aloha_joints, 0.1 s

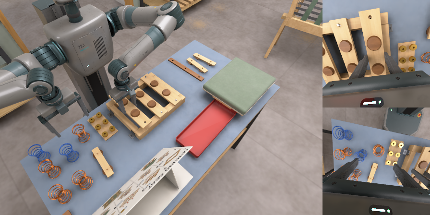R joints 127 65 -101 125 -65 99 -119, 434 -340 1052, 0 0 -100, 0 100 0, 128. L joints 113 5 -103 104 110 -75 91, 486 -85 949, 0 0 -100, -4 -100 0, 57. Torso joints 611. Base. Camera 1018 -389 1771, -41 41 -82, 73 68 -2
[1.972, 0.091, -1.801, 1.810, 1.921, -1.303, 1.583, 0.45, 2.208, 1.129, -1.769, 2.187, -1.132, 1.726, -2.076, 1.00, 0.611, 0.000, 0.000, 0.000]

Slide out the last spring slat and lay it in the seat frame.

[1.953, 0.088, -1.818, 1.818, 1.897, -1.285, 1.602, 0.35, 2.208, 1.129, -1.769, 2.187, -1.132, 1.726, -2.076, 1.00, 0.611, 0.000, 0.000, 0.000]
